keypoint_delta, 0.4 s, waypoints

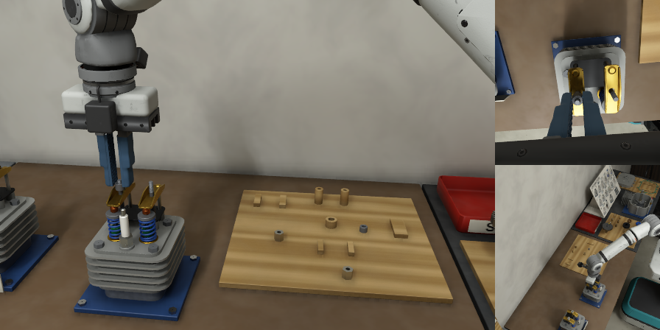R -173 281 611, 0 100 0, 99 0 -13, 12. Base. Camera 450, 0 40 92, 100 0 0

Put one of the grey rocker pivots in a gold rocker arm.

R500505500511500499488500502 B500500500
